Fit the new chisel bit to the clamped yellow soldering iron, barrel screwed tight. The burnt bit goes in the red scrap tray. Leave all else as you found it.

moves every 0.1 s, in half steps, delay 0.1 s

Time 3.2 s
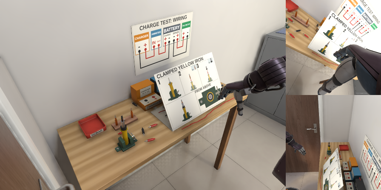C536 R573605379500600500464500593080t513490603i518589604m503590605r489590602l476588586e648557376

hold
R500496500
R500488500e500488500
R500476500e500476500
R499466499e500462500
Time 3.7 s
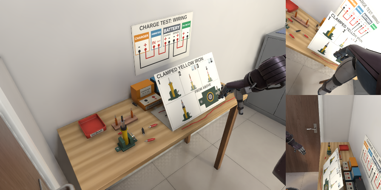C536 R574604379500600500464500593080t513490603i518589604m503590605r489590602l476588586e648557376

R499456499e500456500
R499446499e500454500
R500446500e500456500
R500452500e500456500
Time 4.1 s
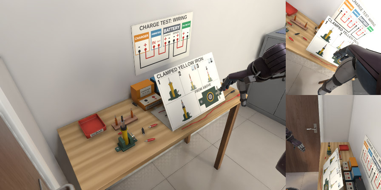C536 R573594379500600500464500593080t513490603i518589604m503590605r489590602l476588586e648548376

R500458500e500456500
R499458499e500456500
R499456499e500456500
R500454500e500456500
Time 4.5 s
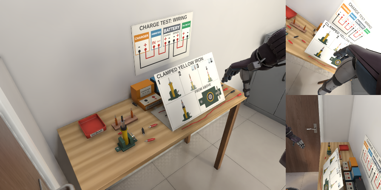C536 R574585379500600500464500593080t513490603i518589604m503590605r489590602l476588586e648539376

R499456501e500456500
R499458501e500456500
R499458499e500456500
R499458499e500456500
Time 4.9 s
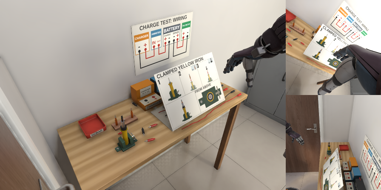C536 R573575379500600500464500593080t513490603i518589604m503590605r489590602l476588586e648528376

R500456500e500456500
R500456500e500456500
R500454500e500456500
R499456499e500456500
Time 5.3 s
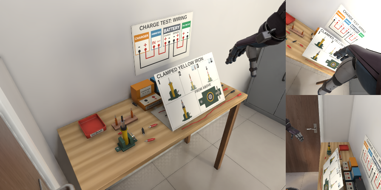C536 R574565379500600500464500593080t513490603i518589604m503590605r489590602l476588586e648519376

R499460499e500456500
R500466500e500456500
R500476500e499464501
Re500482500
